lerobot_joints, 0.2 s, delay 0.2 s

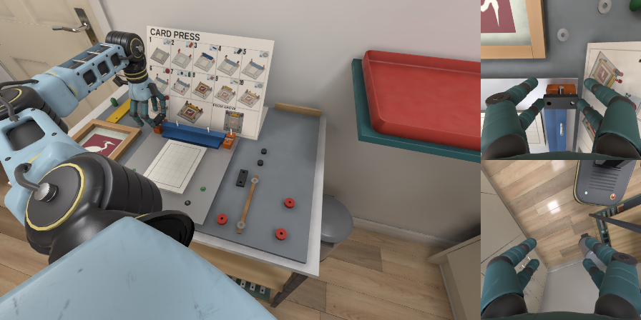R joints 138 90 -128 133 97 -98 -54, 336 -323 153, 0 0 -100, -13 99 0, 70, tips 19 -43 131, 19 43 131, -19 43 131, -19 -43 131. L joints 111 106 -109 76 -95 91 1, 283 675 76, 0 -1 -100, 87 49 -1, 66, tips 19 41 131, 19 -41 131, -19 -33 131, -19 33 131. Torso joints 635. Base. Head 47 50. Camera 104 57 531, 44 47 -77, 73 -68 0
{"right_j1.pos": 138.4, "right_j2.pos": 90.4, "right_j3.pos": -127.7, "right_j4.pos": 132.9, "right_j5.pos": 97.4, "right_j6.pos": -97.9, "right_j7.pos": -54.1, "right_grip.pos": 63, "right_thumb_x.pos": 18.6, "right_thumb_y.pos": -43.0, "right_thumb_z.pos": 131.3, "right_index_x.pos": 18.6, "right_index_y.pos": 43.3, "right_index_z.pos": 131.0, "right_middle_x.pos": -18.6, "right_middle_y.pos": 43.3, "right_middle_z.pos": 131.0, "right_ring_x.pos": -18.6, "right_ring_y.pos": -43.3, "right_ring_z.pos": 131.0, "left_j1.pos": 111.3, "left_j2.pos": 105.6, "left_j3.pos": -108.7, "left_j4.pos": 76.2, "left_j5.pos": -95.4, "left_j6.pos": 91.0, "left_j7.pos": 0.7, "left_grip.pos": 59, "left_thumb_x.pos": 18.7, "left_thumb_y.pos": 41.4, "left_thumb_z.pos": 131.2, "left_index_x.pos": 18.6, "left_index_y.pos": -41.1, "left_index_z.pos": 131.0, "left_middle_x.pos": -18.6, "left_middle_y.pos": -33.0, "left_middle_z.pos": 131.4, "left_ring_x.pos": -18.6, "left_ring_y.pos": 33.1, "left_ring_z.pos": 131.4, "t1.pos": 635.4, "forward.pos": 0.0, "left.pos": 0.0, "turn_left.pos": 0.0, "pan.pos": 46.9, "tilt.pos": 49.9}

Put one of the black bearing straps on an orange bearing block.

{"right_j1.pos": 138.4, "right_j2.pos": 90.3, "right_j3.pos": -127.7, "right_j4.pos": 132.9, "right_j5.pos": 97.5, "right_j6.pos": -97.9, "right_j7.pos": -54.1, "right_grip.pos": 63, "right_thumb_x.pos": 18.6, "right_thumb_y.pos": -43.2, "right_thumb_z.pos": 131.3, "right_index_x.pos": 18.6, "right_index_y.pos": 42.9, "right_index_z.pos": 130.7, "right_middle_x.pos": -18.6, "right_middle_y.pos": 42.9, "right_middle_z.pos": 130.7, "right_ring_x.pos": -18.6, "right_ring_y.pos": -42.8, "right_ring_z.pos": 130.7, "left_j1.pos": 110.9, "left_j2.pos": 108.8, "left_j3.pos": -102.0, "left_j4.pos": 96.3, "left_j5.pos": -98.1, "left_j6.pos": 99.9, "left_j7.pos": -19.6, "left_grip.pos": 60, "left_thumb_x.pos": 18.7, "left_thumb_y.pos": 41.7, "left_thumb_z.pos": 131.2, "left_index_x.pos": 18.6, "left_index_y.pos": -41.7, "left_index_z.pos": 131.0, "left_middle_x.pos": -18.6, "left_middle_y.pos": -13.7, "left_middle_z.pos": 126.0, "left_ring_x.pos": -18.6, "left_ring_y.pos": 13.6, "left_ring_z.pos": 126.0, "t1.pos": 635.3, "forward.pos": -0.1, "left.pos": 0.1, "turn_left.pos": 0.0, "pan.pos": 46.8, "tilt.pos": 49.9}
